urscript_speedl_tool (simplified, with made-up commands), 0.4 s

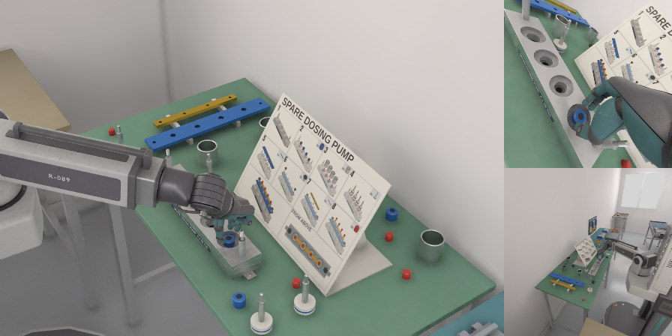R -65 1151 1199, -3 100 -2, 48 3 88, 34, tips 16 21 122, 24 69 123, 6 70 122, -8 29 67, -17 31 58. Base. Camera 1220, -1 63 78, 100 1 0

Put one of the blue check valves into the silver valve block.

speedl(in_tool([0.000, -0.059, 0.004, 0.09, -0.05, 0.01]), a=5)
rq_move(162)
set_thumb([0.000, 0.003, 0.000])
set_index([0.000, 0.000, 0.000])
set_middle([0.000, 0.001, 0.002])
set_ring([-0.001, 0.004, 0.021])
set_little([-0.001, 0.001, 0.004])
set_base([0.000, 0.000, 0.000])
